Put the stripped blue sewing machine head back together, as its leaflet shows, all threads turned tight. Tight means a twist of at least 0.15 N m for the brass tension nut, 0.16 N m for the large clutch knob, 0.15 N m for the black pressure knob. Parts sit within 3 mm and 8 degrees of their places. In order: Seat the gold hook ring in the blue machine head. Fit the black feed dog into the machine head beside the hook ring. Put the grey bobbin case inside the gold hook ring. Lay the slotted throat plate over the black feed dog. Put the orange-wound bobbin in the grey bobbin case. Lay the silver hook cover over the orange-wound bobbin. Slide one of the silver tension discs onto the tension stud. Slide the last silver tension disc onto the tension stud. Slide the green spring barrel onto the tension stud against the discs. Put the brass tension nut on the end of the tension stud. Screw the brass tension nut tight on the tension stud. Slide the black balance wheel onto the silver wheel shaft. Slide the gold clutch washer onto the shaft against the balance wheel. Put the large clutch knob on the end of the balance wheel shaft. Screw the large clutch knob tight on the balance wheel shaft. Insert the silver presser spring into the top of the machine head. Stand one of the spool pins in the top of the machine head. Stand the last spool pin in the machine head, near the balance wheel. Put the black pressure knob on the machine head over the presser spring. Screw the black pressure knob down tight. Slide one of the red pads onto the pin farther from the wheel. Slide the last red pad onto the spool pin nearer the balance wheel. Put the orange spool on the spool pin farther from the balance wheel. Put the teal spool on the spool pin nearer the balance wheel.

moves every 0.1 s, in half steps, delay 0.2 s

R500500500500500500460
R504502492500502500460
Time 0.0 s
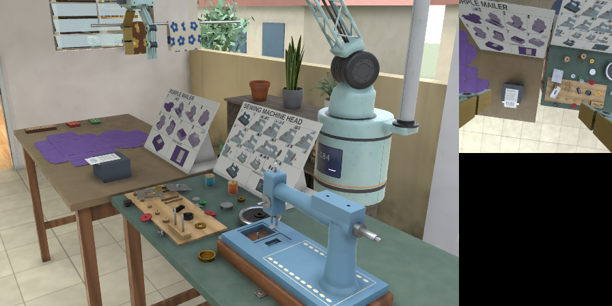C518 R420536620500600500557500418176e530415642

R508504480501504497460
R519512457501506496460
R531520432502508495460
R543524409502508495460
R550528394502508493460
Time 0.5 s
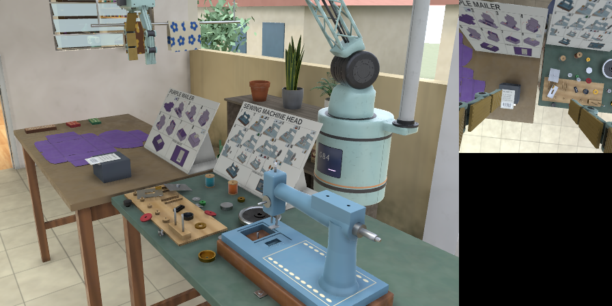C518 R422538614502600500554499416136e530415640

R551532389502508493460
R552534387500508494460
R552532389498506494469
R552534389498506494500
R552536389500506494500
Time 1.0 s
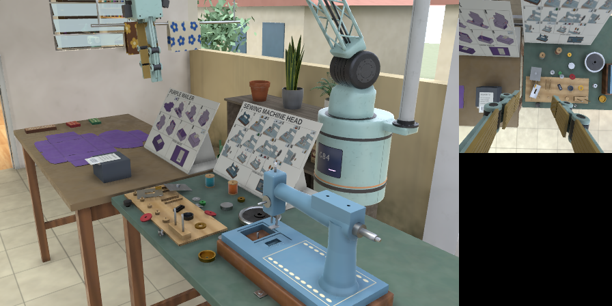C518 R436546585507600503547500412064e531417626

R551538389500508494500
R551538389498508494500
R551538389498506494500
R551540389498506494500
R551540391498506494500
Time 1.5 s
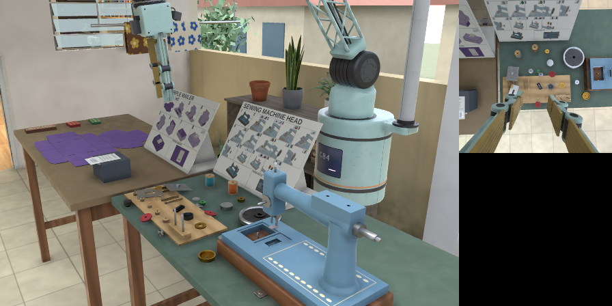C518 R449556556511599505541500409055e532422610

R549542392498506494500
R549544392498508494500
R549548390498508494500
R549550392498508494500
R547552393498508494500
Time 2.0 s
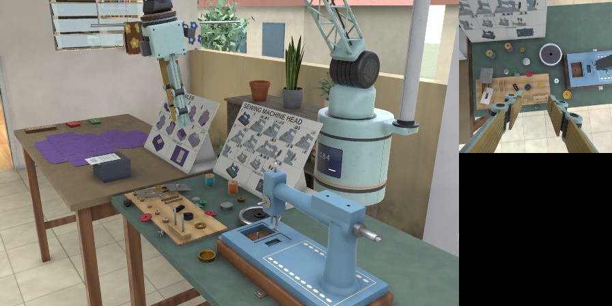C518 R462565530515599506536500407055e531430592

R549556396498506494500
R546562401499506496500
R542566407499508496500
R533566423498508494500
R523562445496506495500
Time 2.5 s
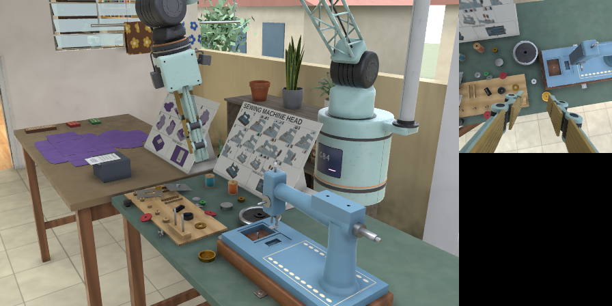C518 R476581500520598507530501405055e531443572

R512548468497506497500
R506536485
R500522494
hold
R500500500
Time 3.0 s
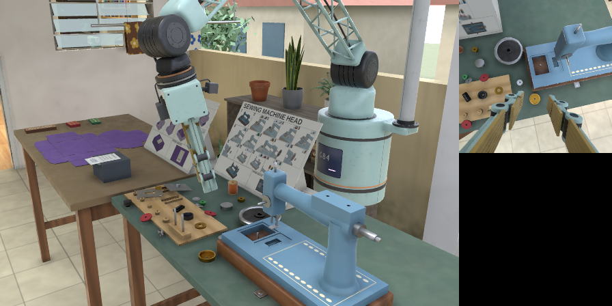C518 R481595489523597507525501403055e529455561

hold
hold
R498506501
R500518500
R500542500
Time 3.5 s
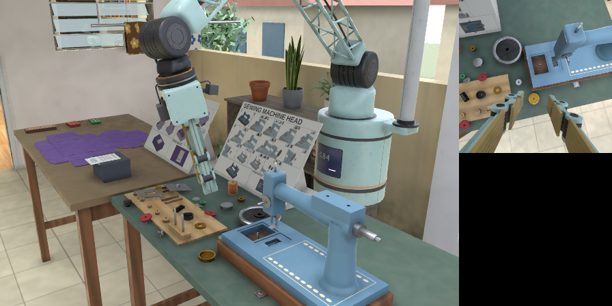C518 R481595489523597506525500403055e529455561

R500564500
R500588500500502500500
R500602500
R500608500
R500604500
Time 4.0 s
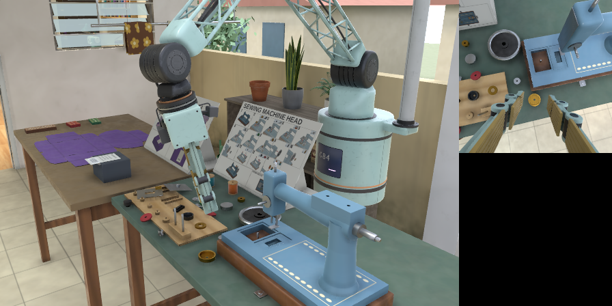C518 R481611489524597507525501403055e526461558

R502588499
R502570499
R500550500
R500532500
R500518500
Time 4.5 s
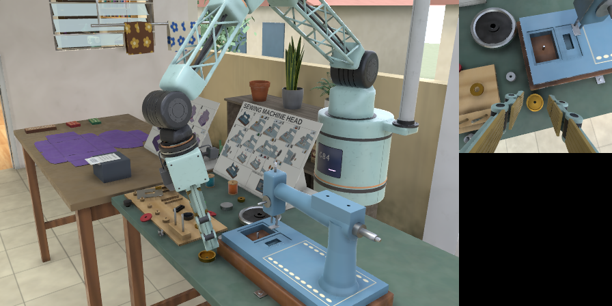C518 R481633489524597507525501403055e520475551

hold
hold
hold
R499502498
R499512498
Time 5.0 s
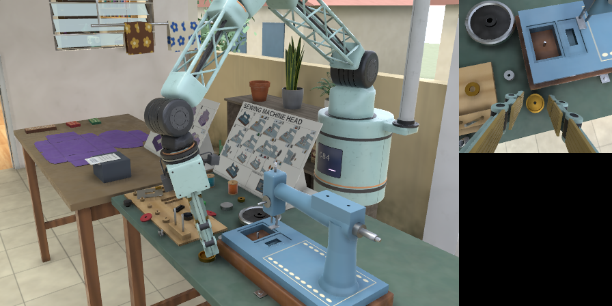C518 R481638489523597506524500403055e519477550

R499522498
R498524501
R498520501
R500510500
hold
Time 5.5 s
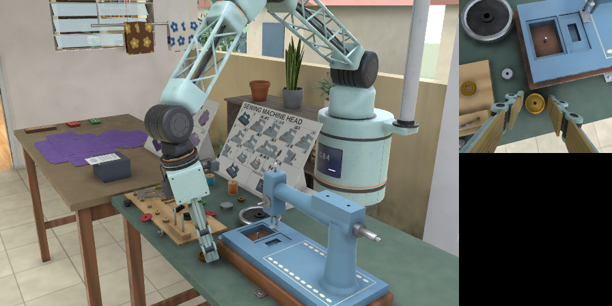C518 R481641489524597506525500403055e519480549

hold
hold
R500500500500500500483
R500500500
hold
hold
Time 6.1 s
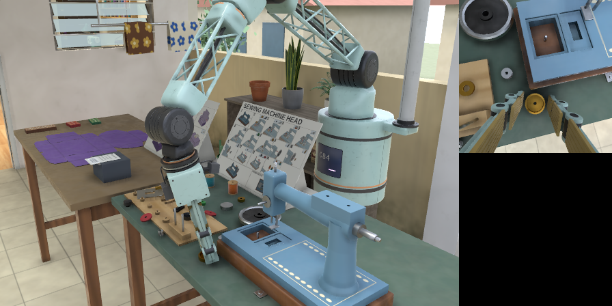C518 R481643489523597506524500403055e518480549

R500498500
R500488500
R500474500500500500492
R499452498498510501500
R498438494501522502500
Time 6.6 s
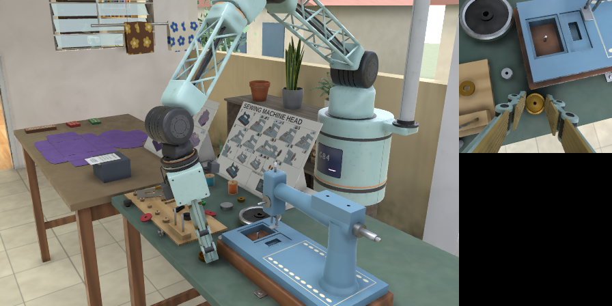C518 R481642489523597506524500403044e519480549

R503436490501538504500
R512444485501552504500
R528454490501560502500
R542460498499562503500
R560468507498560501500
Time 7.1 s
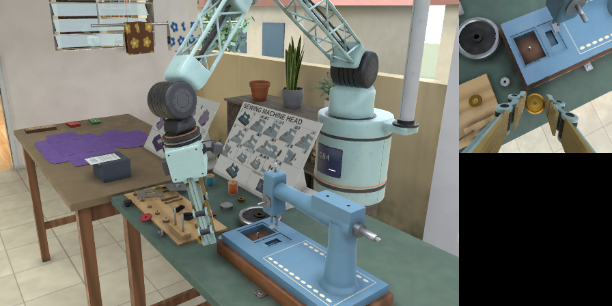C518 R482628487521598500498500400044e523468554

R574472517497560499500
R586484527499560496500
R593492536499558496500
R586504534498552494500
R569512529500544494500
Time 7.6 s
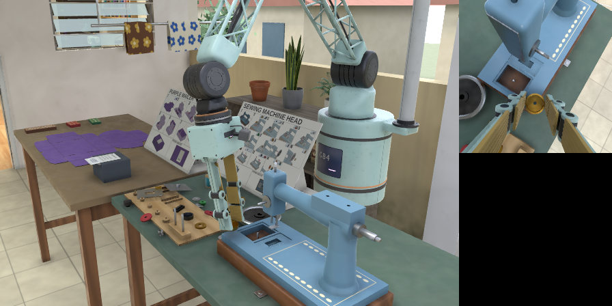C518 R498620490516598487444498417044e535449561

R541522520499530492500
R520528510500518494500
R506526504501508496500
R502522499
hold
